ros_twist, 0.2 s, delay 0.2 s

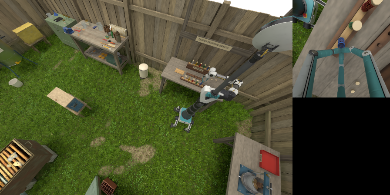R 491 -53 923, 0 0 -100, 100 -10 0, 0, tips 0 -6 200, 5 2 200, -4 3 200. Base. Camera -845 595 2446, 43 13 -89, 30 -95 0

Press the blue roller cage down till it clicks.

twist: {linear: {x: -0.005, y: 0.008, z: -0.058}, angular: {x: 0.00, y: 0.00, z: 0.00}}
gripper: {position: 0.000}
thumb: {thumb_x: 0.000, thumb_y: 0.000, thumb_z: 0.000}
index: {index_x: 0.000, index_y: 0.000, index_z: 0.000}
middle: {middle_x: 0.000, middle_y: 0.000, middle_z: 0.000}
cmd_vel: {linear: {x: 0.000, y: 0.000}, angular: {z: 0.00}}
